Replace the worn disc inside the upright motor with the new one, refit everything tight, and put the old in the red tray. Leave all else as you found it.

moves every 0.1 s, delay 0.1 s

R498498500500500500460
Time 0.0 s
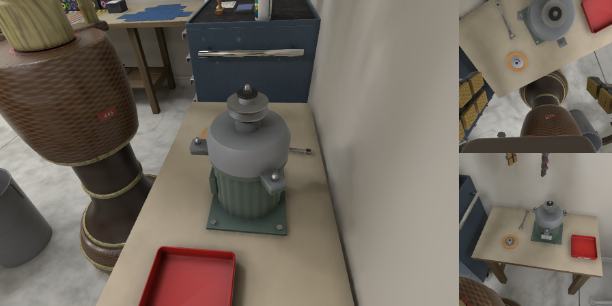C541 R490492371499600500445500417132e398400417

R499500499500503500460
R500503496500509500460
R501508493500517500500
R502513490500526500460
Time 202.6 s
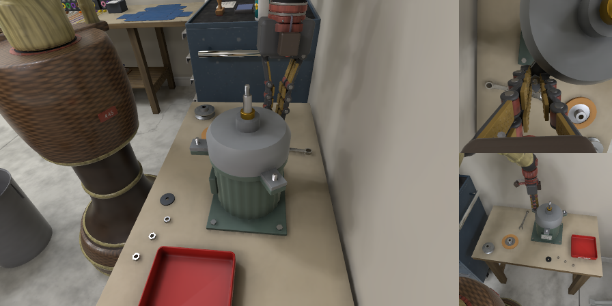C541 R518573366492599491401491485012e445439403

R499498500503440508500
R499498500504440508500
R499498500505440507500
R499498500506441506500
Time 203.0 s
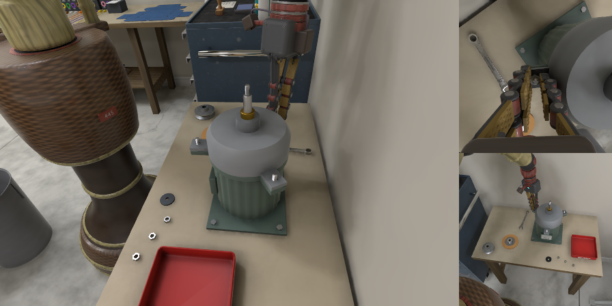C541 R518573366491599488449485415011e446439403

R499498499506442505500
R498498499507442504500
R498498499507441503500
R498498500505451503500
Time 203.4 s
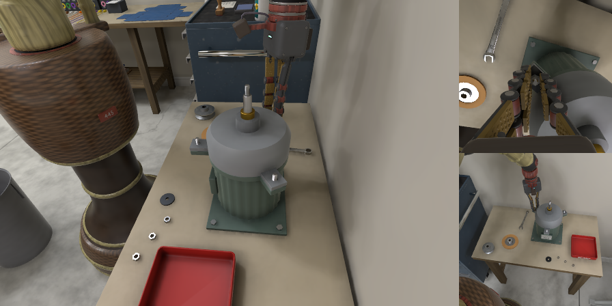C541 R519573366494600492540495409011e445438402

R498498500502473502500
hold
R498498500500499500500
hold
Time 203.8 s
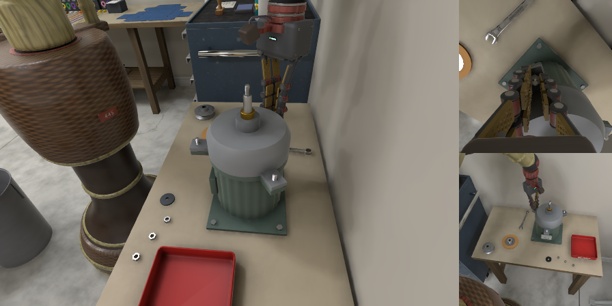C541 R519573366495600493561498421011e445438402

hold
R498498500500500500509
hold
hold
hold
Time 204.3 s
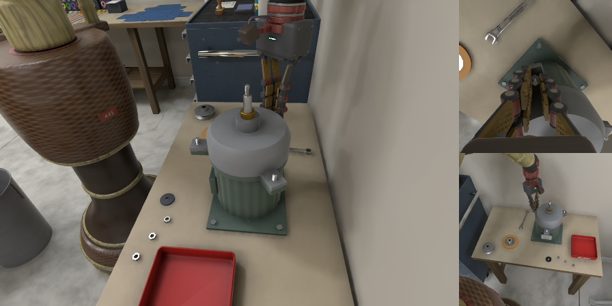C541 R519573366495600493561497421011e445438402

hold
R499498499
R499496499500511499500
R499493500499534498500
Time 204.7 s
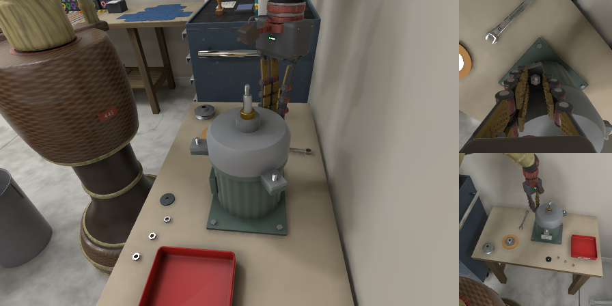C541 R518573366495600493560497420020e445438402

R500491501497552496500
R500494502497559496500
R500497502497560496500
R499499500497561495500
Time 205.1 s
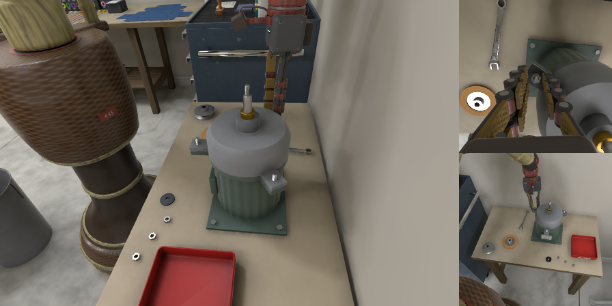C541 R519571367495600493491493401020e444437402

R499499500497561495500
R498498500498560495500
R498498500498560496500
R497498498497560496500
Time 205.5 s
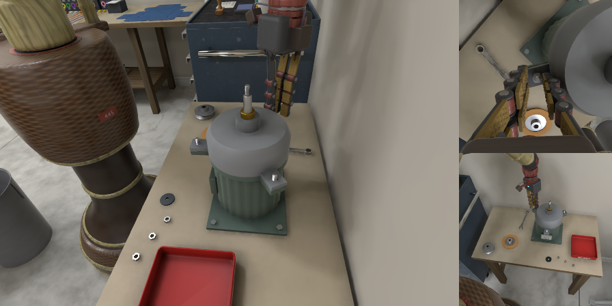C541 R519571367495600493418492443020e444437402

R497500498497560496500
R498503498497560495500
R498505499498550496489
R498503500499527498500
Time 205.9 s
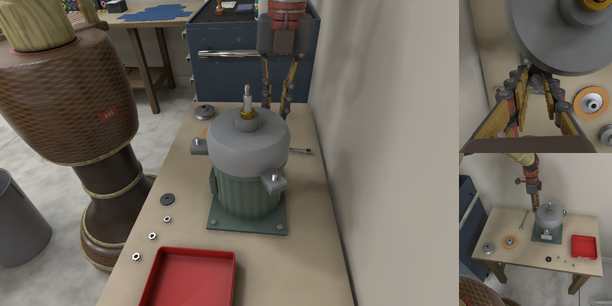C541 R518572366495600493403496525020e444438402

R499499500
hold
hold
hold
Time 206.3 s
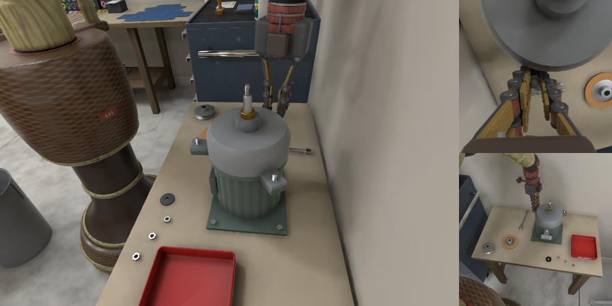C541 R518573366494600493408497539012e445439402

hold
R500498499500500499497
R500498499500489500497
R500498499500466503497
